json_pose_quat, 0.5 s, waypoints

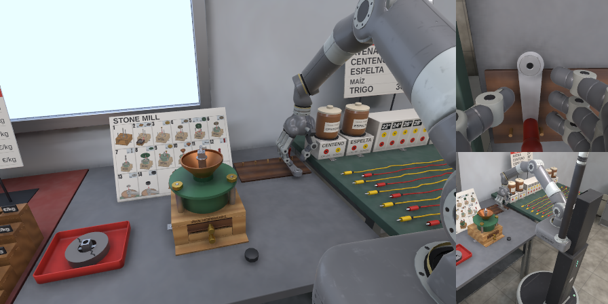R 737 -59 76, 0 5 -100, 2 100 5, 39, tips 0 -32 176, 30 29 178, 0 30 178, -30 29 178. Base. Camera -80 323 533, 89 -13 -44, -16 -99 -3
{"arm": {"position": [0.737, -0.059, 0.076], "rotation": [0.000, 0.010, 1.000, 0.023], "gripper": 0.039, "thumb": [0.000, -0.032, 0.176], "index": [0.030, 0.029, 0.178], "middle": [0.000, 0.030, 0.178], "ring": [-0.030, 0.029, 0.178]}, "base": [0.000, 0.000, 0.000]}

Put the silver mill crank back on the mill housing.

{"arm": {"position": [0.737, -0.059, 0.032], "rotation": [-0.003, 0.011, 1.000, 0.020], "index": [0.030, 0.030, 0.178], "middle": [0.000, 0.031, 0.178], "ring": [-0.030, 0.030, 0.178]}}
